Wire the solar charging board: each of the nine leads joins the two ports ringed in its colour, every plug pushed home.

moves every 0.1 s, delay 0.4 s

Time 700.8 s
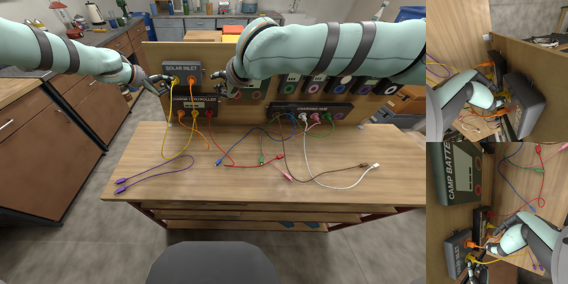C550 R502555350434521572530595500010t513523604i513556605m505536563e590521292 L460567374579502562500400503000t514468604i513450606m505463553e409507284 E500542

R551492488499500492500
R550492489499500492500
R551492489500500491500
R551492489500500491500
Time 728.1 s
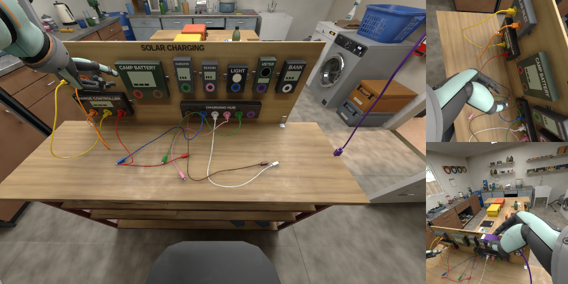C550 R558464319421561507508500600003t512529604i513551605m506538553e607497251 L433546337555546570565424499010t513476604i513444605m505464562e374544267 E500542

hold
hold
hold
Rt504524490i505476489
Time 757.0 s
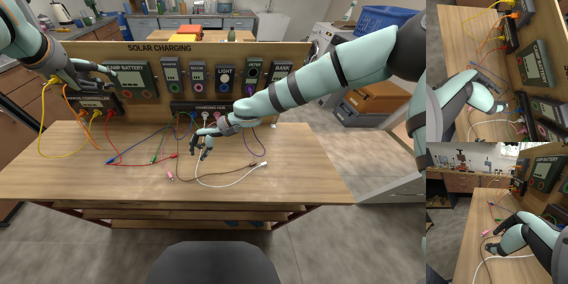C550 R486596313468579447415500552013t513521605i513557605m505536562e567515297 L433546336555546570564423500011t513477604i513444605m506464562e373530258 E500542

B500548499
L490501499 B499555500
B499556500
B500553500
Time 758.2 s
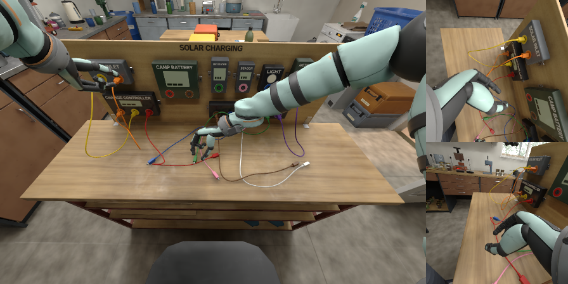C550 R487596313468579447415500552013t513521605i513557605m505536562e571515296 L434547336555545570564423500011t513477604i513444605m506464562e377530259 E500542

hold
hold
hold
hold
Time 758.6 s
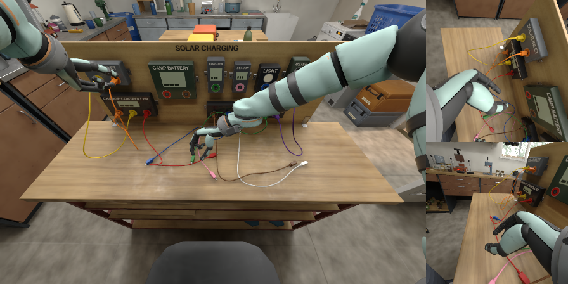C550 R485596313468579447414500552013t513521605i513557605m505536562e566515297 L433546336554546570564424500011t513477604i513444605m506464562e373530258 E500542

R501508518
R499518538
R498522545
R498521543
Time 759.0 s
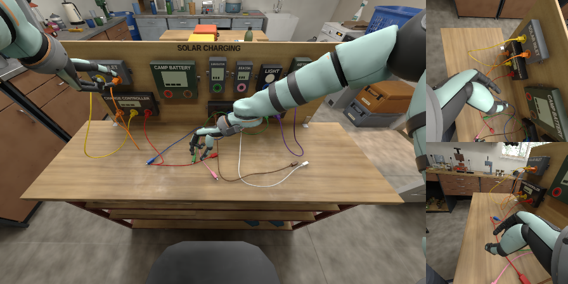C550 R486596313468579447415500552013t513521605i513557605m505536562e567515297 L433546336555546570564423500011t513477604i513444605m506464562e374530258 E500542

R499517536
R501513527
R501508517
R501504509
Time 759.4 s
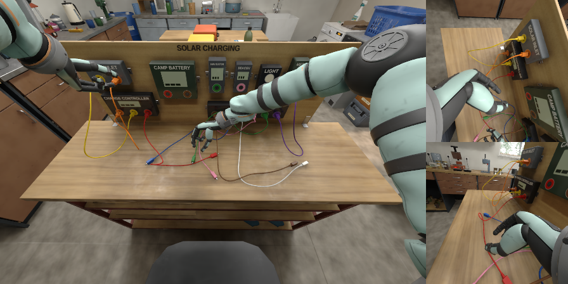C550 R485605331468578447414500551013t513521605i513557605m505536562e559527302 L433547336555546570564423500011t513477604i513444605m506464562e374530258 E500542

R501501503
hold
hold
hold
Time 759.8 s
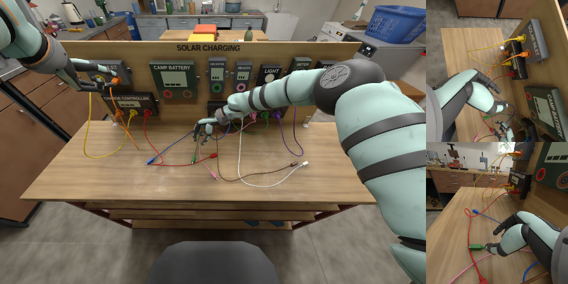C550 R484609340468579447414500552013t513521605i513557605m505536562e555534304 L433546336555546570564423500011t513477604i513444605m506464562e374530258 E500542

R495513488500501500500
R489527477500502500500
R489528477500502500500
R492523482
R495519488
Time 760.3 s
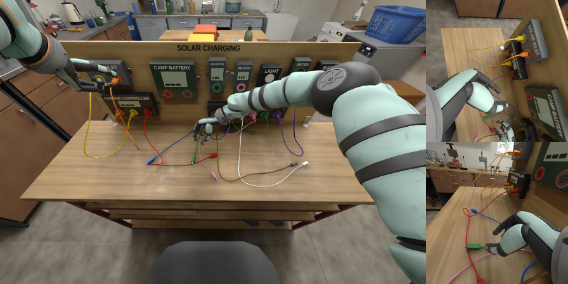C550 R484610340468579447414500552013t513521605i513557605m505536562e555535304 L433546336555546570564423500011t513477604i513444605m506464562e374530258 E500542

R497515493
R499508496
hold
hold
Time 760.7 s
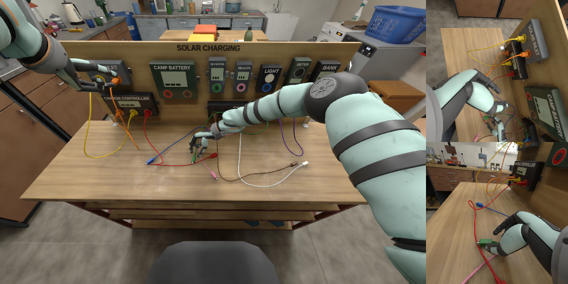C550 R480622332467579448416500554013t513521605i513557605m505536562e554541305 L433546336555546570564423500011t513477604i513444605m506464562e374530258 E500542

Rt499503500i499499500
Rt500505500i500496500
hold
Rt499506500i500496500
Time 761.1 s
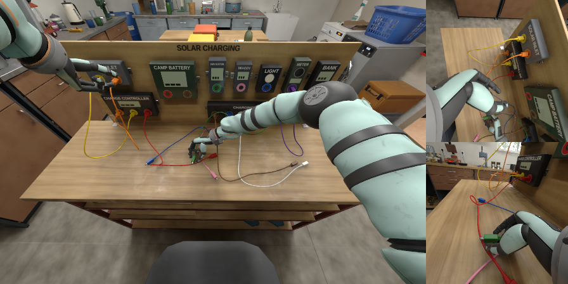C550 R479626330467579448416500554012t513522605i513557605m505536562e554544305 L433546336555546570564423500011t513477604i513444605m506464562e374530258 E500542

Rt499505500i500496500
Rt499505500i500496500
Rt499506499i500495500
R501499499t500505498i501496499
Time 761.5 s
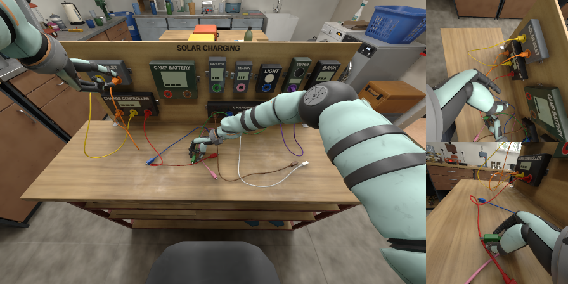C550 R479626330467579448416500554008t513525605i513554605m505536562e554544305 L433546336555546570564423500011t513477604i513444605m506464562e374530258 E500542

Rt501515495i502486495m500500498
Rt501519492i503482492m500500497
R501498499t501512496i502489496
R504492503t500512496i502489496m500500497
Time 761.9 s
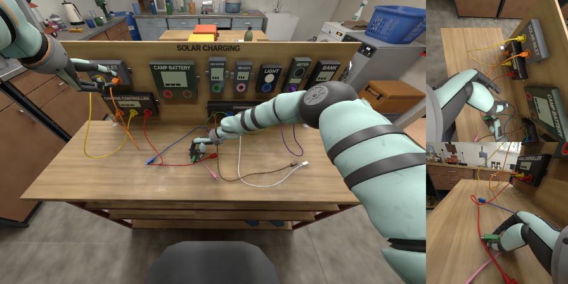C550 R479626330467579448416500554003t513529605i513552606m505536563e554544305 L433546336555546570564423500011t513477604i513444605m506464562e374530258 E500542

R507485508m500500497
R510479512
R512474515
R510467513t501512496m500500497
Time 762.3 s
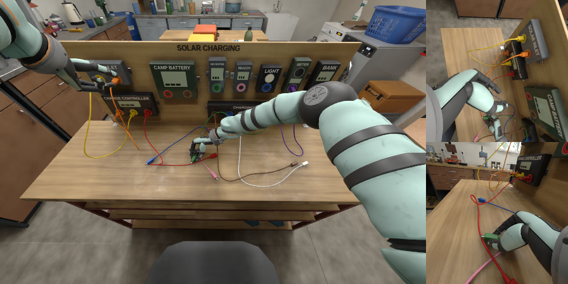C550 R479626330467579448416500554000t513530604i513550605m505536560e554544305 L433546336555546570564423500011t513477604i513444605m506464562e374530258 E500542

R506460508
R504457503
R504459502t501514495i502487495m500500498
R503473501t501513496i502488496m500500498
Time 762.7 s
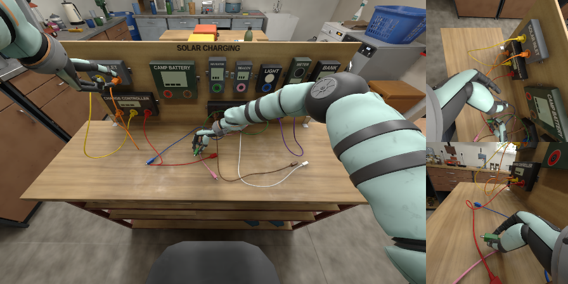C550 R482618336467579448416500554001t513530604i513550605m505537558e555539305 L433546336555546570564423500011t513477604i513444605m506464562e374530258 E500542

R502489500t501512496i502489496m500501498
hold
hold
R504495500494511502500 Lt500501500i500499500
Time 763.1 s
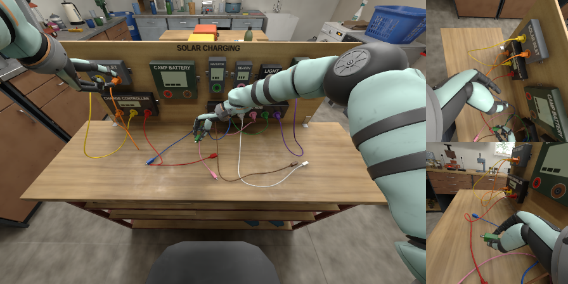C550 R484600339467579448416500554001t513530604i513550605m505537555e557526302 L433546336555546570564423500011t513477604i513444605m506464562e374530258 E500542

R508491501487522503500
R511489502485526503500
R511488502485526502500
R510489502485526502500
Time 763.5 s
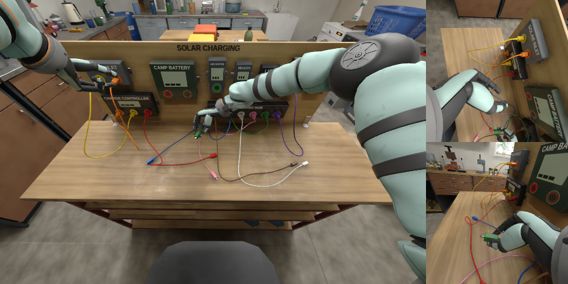C550 R485599339466578448417501556001t514530604i513550605m505538553e558525301 L433546336555546570564423500011t513477604i513444605m506464562e374530258 E500542

R509490502485526503500
R509489502485526503500
R509489502485525502500
R509489501485525502500
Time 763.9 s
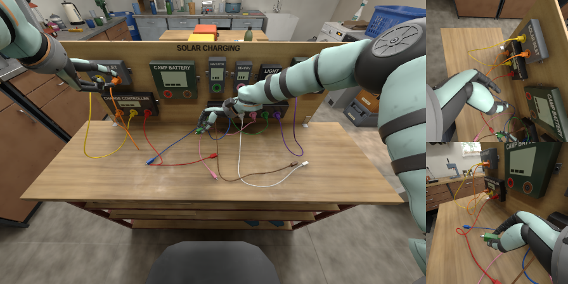C550 R488594341442564450444514582001t514530604i513550605m505538553e566519299 L433546336555546570564423500012t513478604i513443605m506464562e373530258 E500542

R509489500485526503500
R509488501485526503500
R509488501485525502500
R508489500485525502500
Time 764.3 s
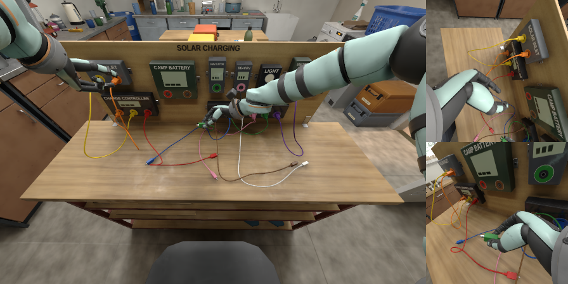C550 R491589342423552463478533592001t514530604i513550605m505538553e571514295 L433546336555546570564423500012t513478604i513443605m506464562e374530258 E500542

R507489500485526502500
R508488500485526503500
R507489500485526503500t501513495i502487495e510500497 L504499500500500499500
R507489500485525502500t501512496i502488496e509502498 L521505506500500495500
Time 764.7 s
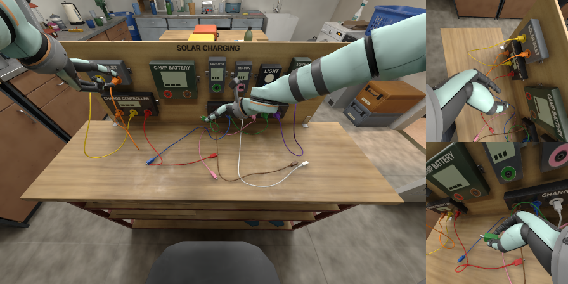C550 R494584344411542485512554584001t514530604i513550605m505538553e575509292 L433546336555546570564423500012t513478604i513443605m506464562e373530258 E500542

R507489500485525502500 L540511513500500490500
R507489501485526502500t500512496 L549514516500500488500
R506488501485525502500t501515495i502486495 L549514516500500488500
R505489501485525503500t501517493i502483493 L549514515500500488500
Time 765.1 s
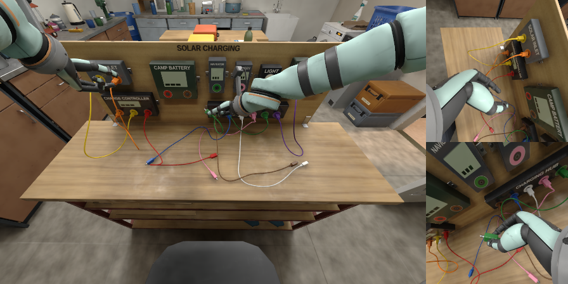C550 R496580346408538510536570562001t514530604i513550605m505538553e578508290 L433547337555545570564423500012t513478604i513443605m506464562e374530259 E500542

R504489502485526503500t501520492i503481492 L549513515501500487500
R504491503485526502500t502522490i504478490 L549513515501500487500
R504492507486524502500t502524489i505476488 L549514515500500487500
R505495520491516501500t502525488i505475487 L548514515500500487500
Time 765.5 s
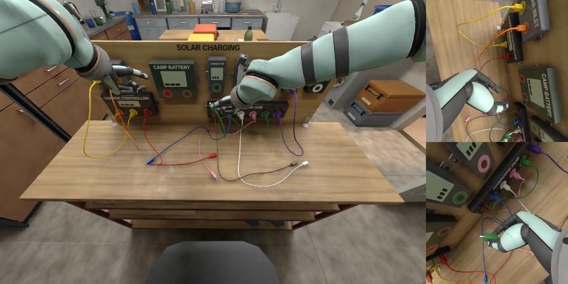C550 R499576347416541535551582527001t514530604i514550605m505538553e577504287 L452552343561536570551414500012t513478604i513443605m506464562e381535273 E500542

R505498532496508501500 L546513515501500488500
R504501531t502522490i504478490 L537510512501500490500
R503502524500501500500t502525488i505476488 L526507507501500492500
R501501514 L516503503
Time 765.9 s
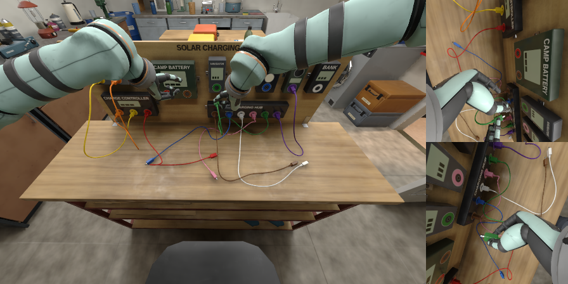C550 R502573350432548555551585488000t514531604i514550605m505538553e572502288 L473559351567524570533406500012t513478604i513443605m506464562e392544287 E500542

R500500506 L508500500
Rt502522490i504478490 L503498499500500499500
Rt501514495i503485495m500500499
Rt500511496i502489496 L501499499
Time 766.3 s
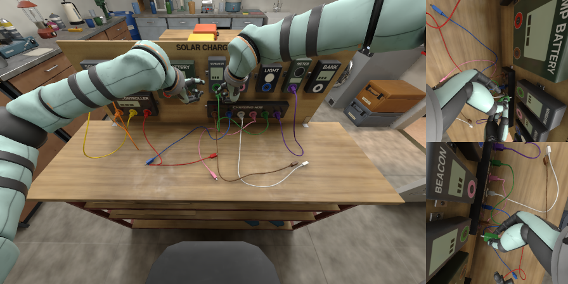C550 R503574364436551557549585480000t514531604i513550605m505538553e568509293 L490564357570513570518402500012t513478604i513443605m506464562e403552294 E500542

hold
Rt500511496i501488495
hold
hold
